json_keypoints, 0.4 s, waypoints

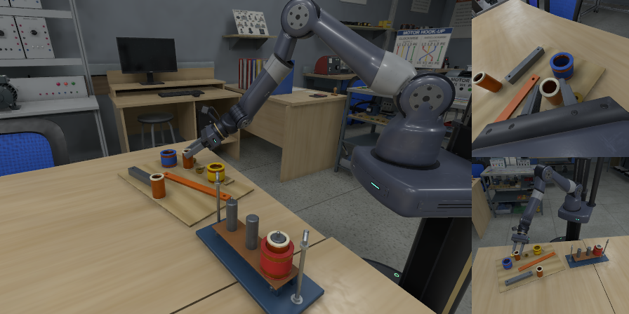R 690 -188 829, 82 12 -55, 15 -99 0, 37. Base. Camera 540 636 1160, -2 -92 -39, -100 2 1
{"arm": {"points": [591.0, -203.0, 895.4, 685.7, -159.7, 829.2, 694.2, -216.5, 829.2]}, "base": [0.0, 0.0, 0.000]}

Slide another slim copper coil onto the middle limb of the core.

{"arm": {"points": [590.4, -204.0, 901.7, 686.2, -165.5, 836.2, 693.3, -212.4, 836.1]}}
